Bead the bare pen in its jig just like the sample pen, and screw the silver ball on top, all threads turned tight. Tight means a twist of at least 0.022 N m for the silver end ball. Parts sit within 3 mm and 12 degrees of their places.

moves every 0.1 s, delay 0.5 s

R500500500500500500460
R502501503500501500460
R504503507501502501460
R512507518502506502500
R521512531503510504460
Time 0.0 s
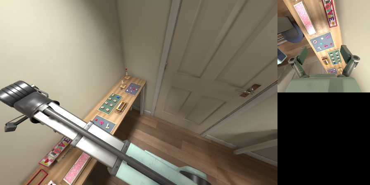C548 R400614299493600500428495569096e425567290

R531516543504515506460
R537519551505517507500
R541520554505519508500
R543520555505519509500
R544519556505519509500
R544519556505519509500
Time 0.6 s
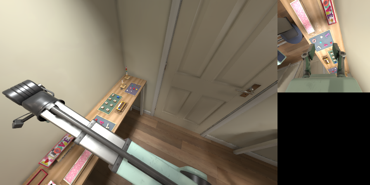C548 R403616304491600502432493573056e429569293

R544519555504519509500
R545518555504519510500
R545518555503519511500
R545518555503519511500
R545518555503518511500
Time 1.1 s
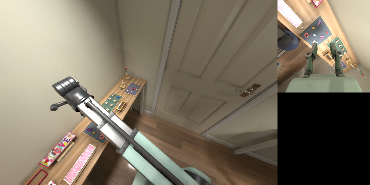C548 R421624328481597513456480588022e453579308

R545518555502518511500
R544519555502518512500
R544519556501518513500
R543519556501517513500
R543519556501517513500
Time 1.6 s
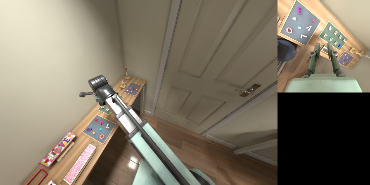C548 R440632351471593523485472595023e474588321

R542520557501517513500
R542521557501517514500
R540522558500517514500
R539523558499516514500
R537524558499516515500
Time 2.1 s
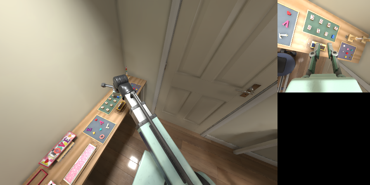C548 R458640374462587533514470595023e493598336

R536525559499515515500
R533527560499515515500
R529529561498515515500
R524530559498514515500
R519529555498513515500
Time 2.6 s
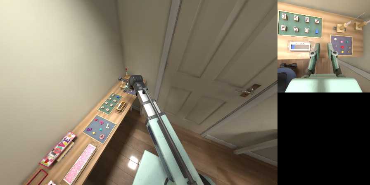C548 R475649398454578542541476588023e510609352

R513526547499510513500
R508522537499508510500
R504517526499506507500
R502511517499504505500
hold
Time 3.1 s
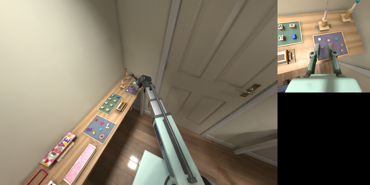C548 R486659420448570550560489579023e521620367

R500503504
hold
hold
hold
hold
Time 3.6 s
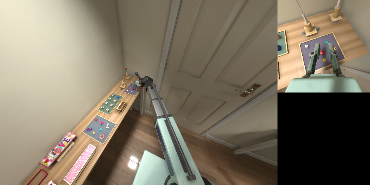C548 R490668435444563555570500571023e526632379

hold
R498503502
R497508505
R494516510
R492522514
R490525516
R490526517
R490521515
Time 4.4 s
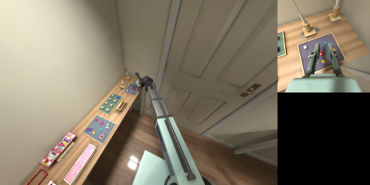C548 R489669436444562555570500571023e525633380

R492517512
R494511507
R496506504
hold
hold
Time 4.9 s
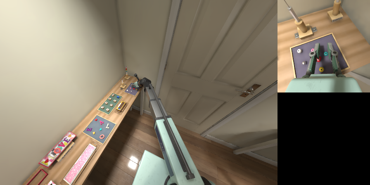C548 R486679442444562555570500571023e522641387

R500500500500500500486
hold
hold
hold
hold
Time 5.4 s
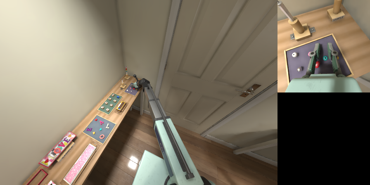C548 R484682444444562555570500571023e520643389

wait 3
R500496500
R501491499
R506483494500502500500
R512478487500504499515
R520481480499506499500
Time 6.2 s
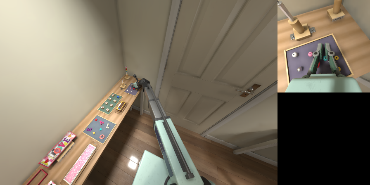C548 R484682444444562555570500571008e520643389

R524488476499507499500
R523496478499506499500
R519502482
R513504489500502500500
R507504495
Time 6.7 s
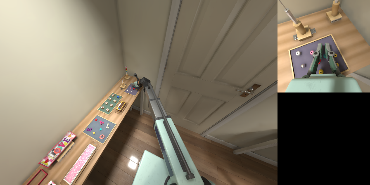C548 R487675441447563557573500569009e522638384

R503502498500501500500
hold
hold
hold
hold
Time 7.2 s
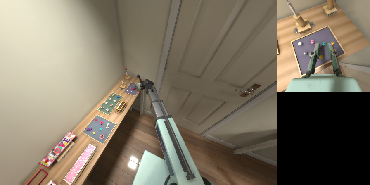C548 R494675434450563559576500564023e527637376

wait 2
R497501503
R494502507
R490506512
R488511514
R489515512
R492516509
R496512505
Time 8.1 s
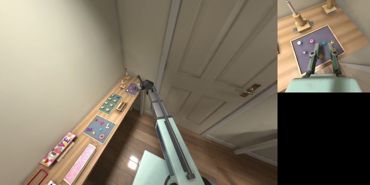C548 R494676434451564559577500564023e526637377

R498507503
hold
hold
R500501500500500500486
hold
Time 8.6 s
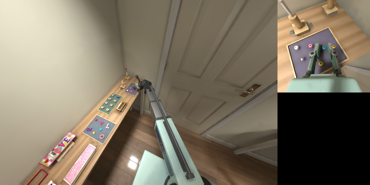C548 R490680439451564559577500564023e523642381

hold
hold
hold
hold
R500501500500500500495
hold
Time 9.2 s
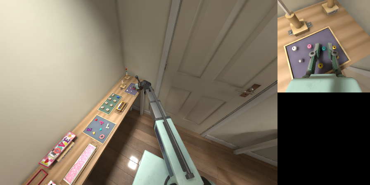C548 R490681440450563559577500564014e522643381

hold
R500497500
R499491500
R497478499
R493464498
